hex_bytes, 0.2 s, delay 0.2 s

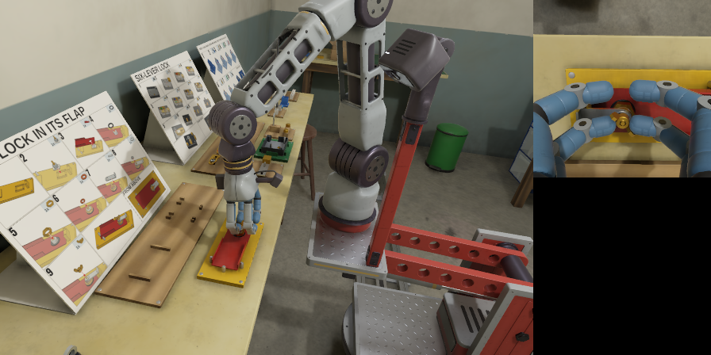R -5 501 650, 17 99 -3, -15 0 -99, 13, tips 18 -14 131, 18 14 131, -18 14 131, -18 -14 131. Base. Camera 539, 4 49 87, 100 -8 0

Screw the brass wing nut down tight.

7F18298057B17FF9D3E67800800800800800800800800800800800800800800800
